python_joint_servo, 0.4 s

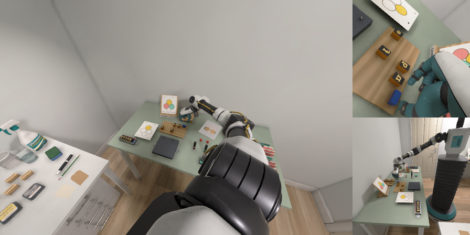R joints 2 62 68 91 -56 -52, 389 -599 880, 0 0 -100, 93 37 0, 17, tips 15 24 124, 15 70 126, 6 43 74, -10 40 66, -22 39 59. Torso joints 424. Base. Head -51 44. Camera 44 -71 1531, 45 -56 -70, -78 -63 0
arm.servo_j([0.044, 1.081, 1.191, 1.593, -0.977, -0.907])
arm.gripper.move(0.017)
arm.move_thumb(0.015, 0.024, 0.124)
arm.move_index(0.015, 0.070, 0.126)
arm.move_middle(0.006, 0.043, 0.074)
arm.move_ring(-0.010, 0.040, 0.066)
arm.move_little(-0.022, 0.039, 0.059)
torso.move(0.424)
base.move(0.000, 0.000, 0.000)
head.move(-0.889, 0.767)

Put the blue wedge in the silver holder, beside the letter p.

arm.servo_j([0.097, 0.993, 1.093, 1.529, -0.963, -0.964])
arm.move_thumb(0.015, 0.024, 0.125)
arm.move_middle(0.006, 0.043, 0.075)
arm.move_little(-0.021, 0.039, 0.058)
head.move(-0.888, 0.767)
